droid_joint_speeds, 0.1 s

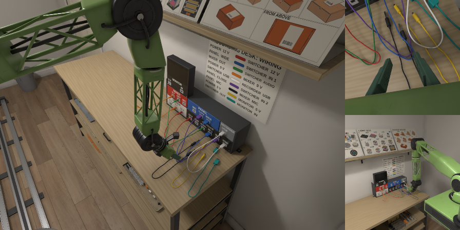R joints 13 72 114 -12 -41 -2, 852 -145 865, 57 1 -82, 2 -100 0, 55. Torso joints 971. Base. Camera 472 -699 1676, 42 64 -65, 84 -54 1

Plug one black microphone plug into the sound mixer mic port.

[0.22, 0.09, 0.06, -0.66, -0.10, -0.22, 0.48, 0.000, 0.000, 0.000, 0.00]
